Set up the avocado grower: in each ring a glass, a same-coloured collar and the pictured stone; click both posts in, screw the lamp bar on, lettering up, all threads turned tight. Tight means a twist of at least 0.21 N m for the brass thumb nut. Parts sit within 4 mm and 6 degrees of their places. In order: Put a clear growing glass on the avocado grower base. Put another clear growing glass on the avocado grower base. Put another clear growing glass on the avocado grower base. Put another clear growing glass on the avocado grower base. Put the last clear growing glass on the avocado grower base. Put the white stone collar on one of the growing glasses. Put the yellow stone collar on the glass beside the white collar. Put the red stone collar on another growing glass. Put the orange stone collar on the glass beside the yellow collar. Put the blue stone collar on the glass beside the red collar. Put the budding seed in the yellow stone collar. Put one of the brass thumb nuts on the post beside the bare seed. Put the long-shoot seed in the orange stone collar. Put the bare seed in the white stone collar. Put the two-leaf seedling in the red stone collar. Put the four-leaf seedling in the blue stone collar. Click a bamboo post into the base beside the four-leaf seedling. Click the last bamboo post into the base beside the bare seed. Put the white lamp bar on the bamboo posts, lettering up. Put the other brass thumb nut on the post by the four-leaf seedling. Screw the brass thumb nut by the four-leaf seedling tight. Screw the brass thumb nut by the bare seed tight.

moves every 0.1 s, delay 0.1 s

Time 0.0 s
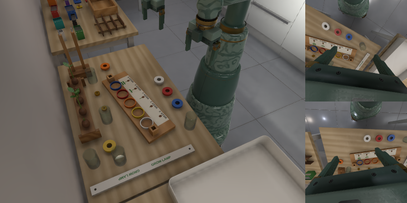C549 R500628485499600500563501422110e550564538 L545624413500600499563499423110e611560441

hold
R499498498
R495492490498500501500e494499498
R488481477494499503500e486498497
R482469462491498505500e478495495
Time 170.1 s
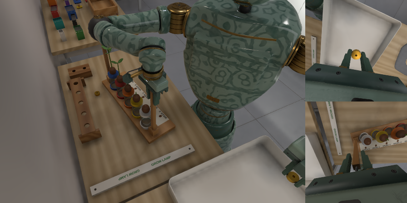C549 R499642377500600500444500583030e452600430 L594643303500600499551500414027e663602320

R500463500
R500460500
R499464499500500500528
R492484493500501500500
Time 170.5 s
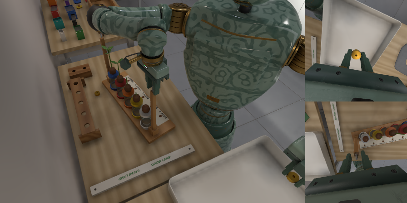C549 R499627376500600500444500583044e453589430 L594643303500600499551500414027e663602320

R484507485500502500500
R479529479500503500500
R478541476500504501500
R481547476500504501500
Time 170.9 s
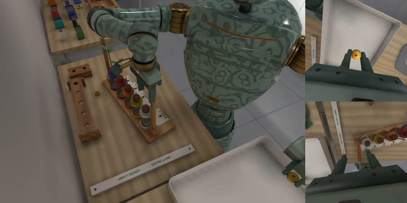C549 R491636369500600500447500585058e453597428 L594643303500600499551500414027e663602320

R484548475499504500500
R488549473499504500500e505541487
R492550472499504501500
R497550471499504501500
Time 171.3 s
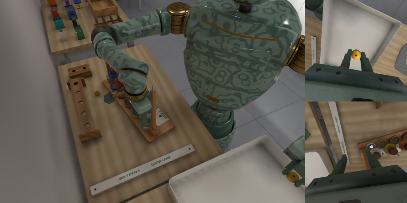C549 R486656357500600500452500588058e455612422 L594643303500600499551500414027e663602320

R501549470499504501500
R505548470499504500500
R509547470499504500500
R511546471498504501500
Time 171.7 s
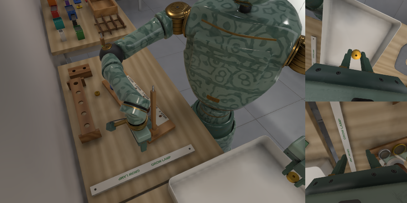C549 R488678343500600501458499591058e463625413 L594643303500600499551500414027e663602320

R512543473498504501500
R509535481
R504525491
R501513497
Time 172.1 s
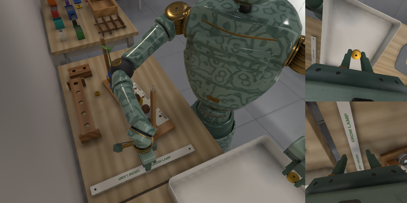C549 R490691337499600500460500592058e471634406 L594643303500600499551500414027e663602320

hold
hold
hold
R501508501
R501517501
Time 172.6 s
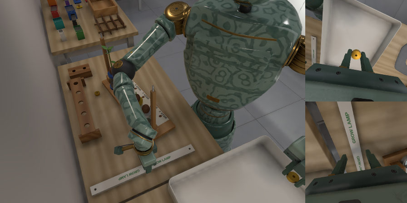C549 R490693336499600499460500592058e471635407 L594643303500600499551500414027e663602320

R500524500
R500524500
R501519501
R501511500
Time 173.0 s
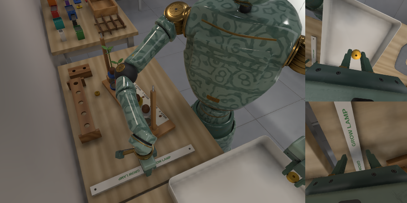C549 R490703336499600500460500592058e474640407 L594643303500600499551500414027e663602320

R500505500
hold
hold
R500499501500500500460
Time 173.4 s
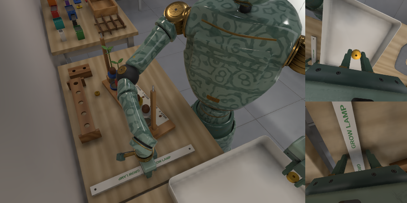C549 R490704336499600499460500592058e474640407 L594643303500600499551500414027e663602320

R500499501500500500460
R500499500500500500460
R500499500500500500490
R500498500500500500490
R500490501500501500490
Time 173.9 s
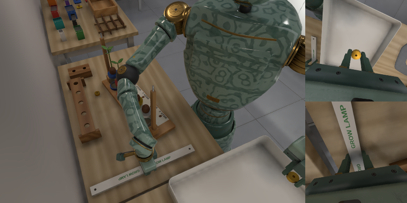C549 R490704336499600500460500592034e474640407 L594643303500600499551500414027e663602320

R501479501
R503465503500503500500
R506454505500506500500
R507446507500509500500
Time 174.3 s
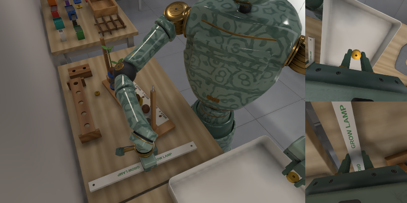C549 R492691337499600499465501594034e470634407 L594643303500600499551500414027e663602320

R508444508501510500500
R508444508501511500500
R509444508500511500500
R508444508500510500500
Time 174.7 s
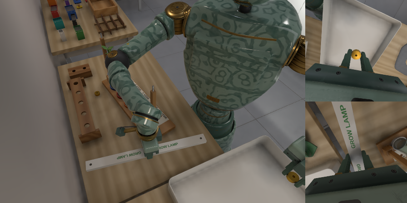C549 R495668340499600499480501598034e465620407 L594643303500600499551500414027e663602320

R508444508501510499500
R509444508501511499500
R509444508501511500500
R510443509500511500500
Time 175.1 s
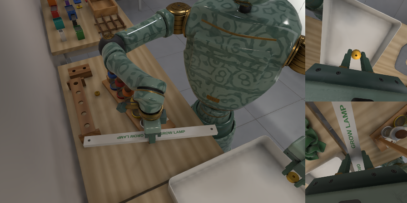C549 R498645344499600499495501600034e464602407 L594643303500600499551500414027e663602320

R511444511500511500500
R514447514500512500500
R519450517500512500500
R526457524501513500500
